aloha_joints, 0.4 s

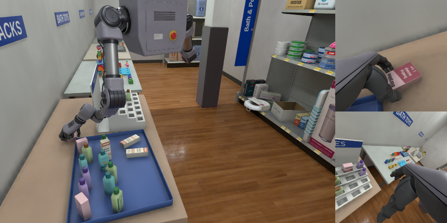R joints 24 37 132 -142 110 -155, 433 -248 468, 0 0 -100, 100 0 0, 96, tips 15 -12 123, 26 105 124, 5 106 125, -16 106 122, -40 102 103. L joints -26 9 82 -41 -46 117, 266 425 28, 26 -3 -97, -17 -99 -1, 63, tips 15 -7 125, 24 -85 125, 5 -85 126, -11 -40 66, -27 -38 59. Torso joints 756. Base. Camera -920 644 742, 70 -57 -44, -62 -78 3
[-0.457, 0.165, 1.438, -0.709, -0.803, 2.041, 0.66, 0.015, -0.007, 0.125, 0.024, -0.085, 0.125, 0.005, -0.085, 0.126, -0.011, -0.040, 0.066, -0.027, -0.038, 0.059, 0.410, 0.645, 2.298, -2.471, 1.920, -2.703, 1.00, 0.015, -0.012, 0.123, 0.026, 0.105, 0.124, 0.005, 0.106, 0.125, -0.016, 0.106, 0.122, -0.040, 0.102, 0.103, 0.756, 0.000, 0.000, 0.000]

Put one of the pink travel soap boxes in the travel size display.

[-0.448, 0.161, 1.419, -0.714, -0.804, 2.047, 0.54, 0.015, -0.011, 0.125, 0.024, -0.077, 0.125, 0.005, -0.077, 0.126, -0.012, -0.041, 0.065, -0.027, -0.038, 0.059, 0.411, 0.645, 2.298, -2.470, 1.920, -2.703, 1.00, 0.015, -0.012, 0.123, 0.026, 0.105, 0.124, 0.005, 0.106, 0.125, -0.016, 0.106, 0.122, -0.040, 0.102, 0.103, 0.756, 0.000, 0.000, 0.000]
